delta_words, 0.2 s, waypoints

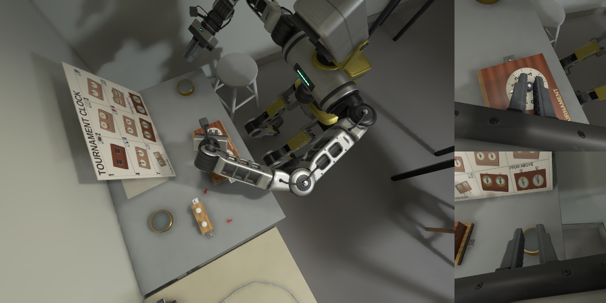R -141 626 616, -65 57 -50, -60 0 80, 19. L -39 699 322, 4 70 71, 100 1 -6, 11. Base. Camera 1578, 2 94 34, 100 -2 0

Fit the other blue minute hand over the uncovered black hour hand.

R right 0 L down 1 close 3 B500500500
